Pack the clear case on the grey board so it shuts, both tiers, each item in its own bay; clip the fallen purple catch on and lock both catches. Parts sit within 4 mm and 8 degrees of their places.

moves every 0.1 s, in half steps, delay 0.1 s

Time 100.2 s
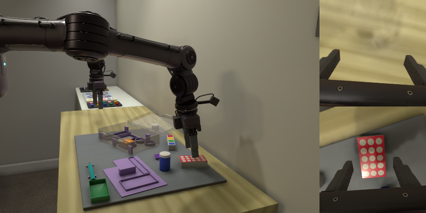C513 R525587439515599502512500401068e457499395 L422577566500600500543500410110e353481574

R502528499
R500518500
R499510498
hold
hold
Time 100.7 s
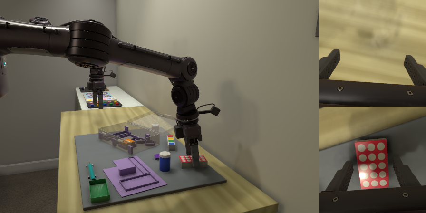C513 R526592439515599501512500401068e457502397 L422577566500600500543500410110e353481574

R496496498500500500479
hold
R497498500
hold
hold
hold
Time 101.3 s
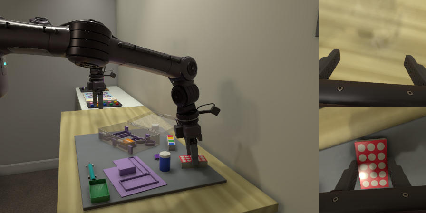C513 R526592439515599501512500401049e457502397 L422577566500600500543500410110e353481574

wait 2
R491466501 L520498491493498490460
R484434509500496500500 L542498483486494480460
R464428528500490500500 L554496479481492477460
R441442549500484500500e498458494 L563494475479492473500e503512500
R430464560500480500500e498454504 L566496475479490473500e502522503
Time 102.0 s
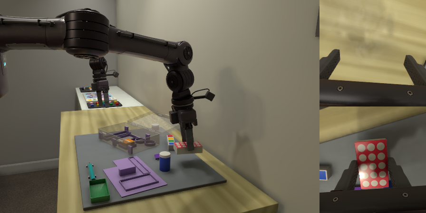C513 R519578445515599503519500402049e457494392 L434577561517598487546480414096e351484575

R423484564500478503500e499472513 L569494476478490472460e501530504
R418494568500476503500e501488519 L568496474478490472461e502528503
R418496568500476500500e501486522 L566494475478492472500e506526501
R420494567500478500500e500478527 L568492474476492473500
R421494565501478502500 L565492474474492474500
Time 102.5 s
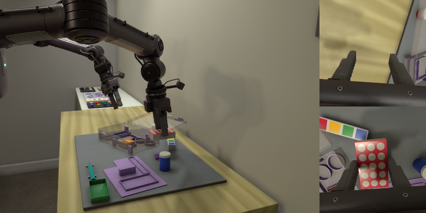C513 R497576464514599505540499408049e456487396 L453575555542585469545451425042e351492576

R421496568501476502500 L565492474474492474500
R422496567500476500500 L566492475476492473500
R421494565500478500500 L565492474474494474500
R423496564501478502500 L563494475474494474500
R428500561500478500500 L560496474475494476500
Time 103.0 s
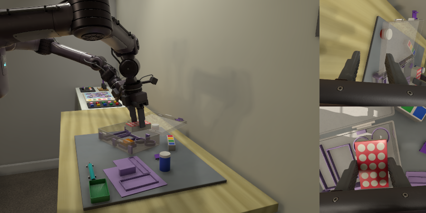C513 R475575483512599508560500420049e456486407 L472574549563563454534425443042e355502575

R437504552502482499500 L553500477478496479500
R454508535503488500500 L539504482484496484500
R474512518501492502500 L524508488490496490500
R489506505 L510504493
L501500494499500498500
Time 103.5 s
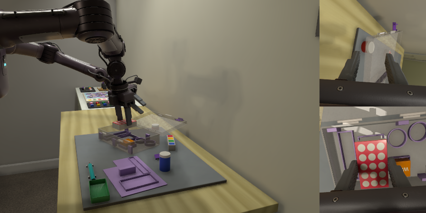C513 R465577492511599510568500427049e456488414 L481575545571548449526414455042e360511572

R499498498
hold
L499498498
hold
R501498494 L498496497
Re498492504
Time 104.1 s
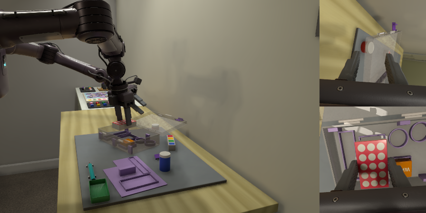C513 R465577492511599510568500427049e456488414 L481575545571548449525414455042e360511572

R499498496
hold
hold
hold
R499528496
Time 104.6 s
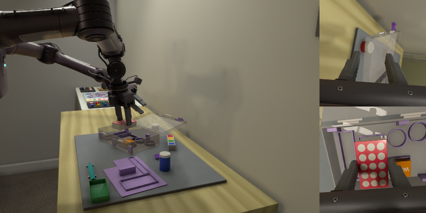C513 R465577492511599510568500427049e455487414 L481575545571548449525414455042e359511572

R498556497
R498556497
R500542497500498497500
R499528498
R499518498
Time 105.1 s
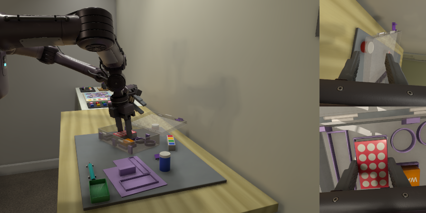C513 R465590492511599510569499427049e456493416 L481575545571548449526414455042e359511572

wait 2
R498500497
hold
R498500497500500500504 L501500494
L516510484e528504488
R499494498 L532518475
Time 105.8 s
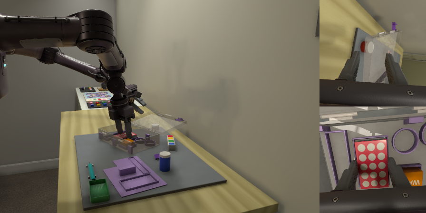C513 R465591492511599510569499427049e456494416 L482576545571548449525414455042e361511571

R500464497 L535520473
R502428499501500502487 L530518474
R506404501502500499500 L519504479
R514396502503498498500e493438490 L508488484503502498500
R526396506507496495500e489430491 L495462486520512486500
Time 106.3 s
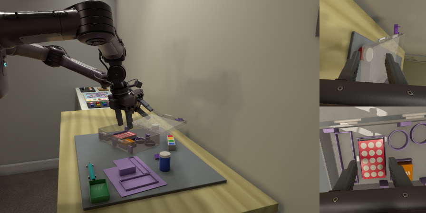C513 R466575492512599511569500427053e455483413 L490580539571548449525414455042e369513567

R536398509508496494500e487440492 L485438482536524475500
R539398509508494494500 L473426475547532467500
R541400510508494494500 L463424465552534463500
R542400512508494494500e480448499 L454432456551536461500
R542402512510494493500e477446502 L448444454551536461500
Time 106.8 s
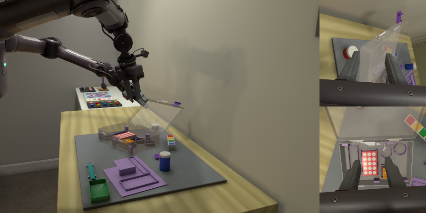C513 R477547496516597519572502431040e451468410 L484563532571548449488437423042e360500573

R540408511509494491500 L444460456552536463500e468458510
R535422507507496493500 L444472456554536462500
R526448506505498497500 L447482459554536462500
R519482506503498498500 L452490463552536463500
R511524519505496497500 L455498464552536463500
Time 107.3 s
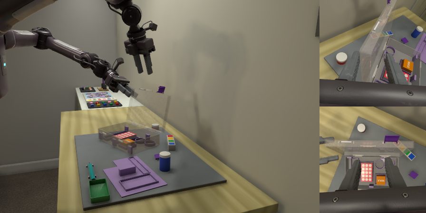C513 R487527499520594526575502434040e447461410 L469554521572548449445493417042e350492576

R508558531507496493500 L458502461554536462500e487486502
R506578540509494491500 L461508459554536462500e499490498
R508584546509494491500 L462514456554536462500e494506502
R507586549509494491500 L460524454552536463500e497516502
R506588547510494490500 L458532454551536461500e495526503
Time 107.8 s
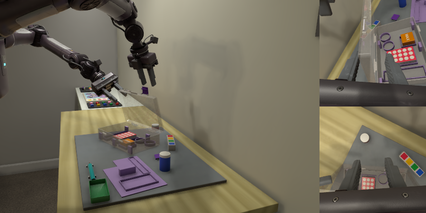C513 R489545510525591533579501438040e451472416 L457557510571548449430552451042e346492577

R506588547511494492500 L463534458546532465500e501526502
R506590543510496493500 L471534466539526472500
R504590534507496493500 L481526477528518480500
R503586522505496494500 L487516485516512488500
R501570512
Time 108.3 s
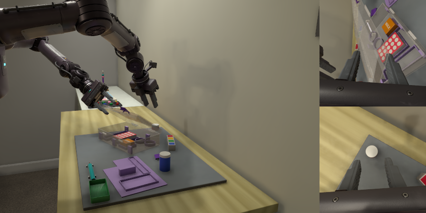C513 R491570522529587541582500442040e453487424 L450565501571548449441580492042e347496577

R500550503 L498500497502502499500
R499530498502500499500
R499516496
hold
R499500498
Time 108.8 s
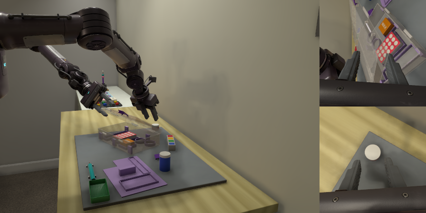C513 R491581523529586542582500443040e453492426 L449566501571548448441581494042e347496577

R499498498
hold
R500500497500500500512
R505518507
R512534516
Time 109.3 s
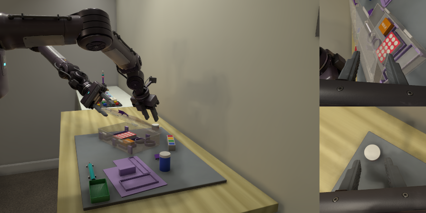C513 R492583524529586542582500443043e453493427 L449566501571548448441581494042e347496577

R513536518
R509530513
R505520507
R502510503
hold
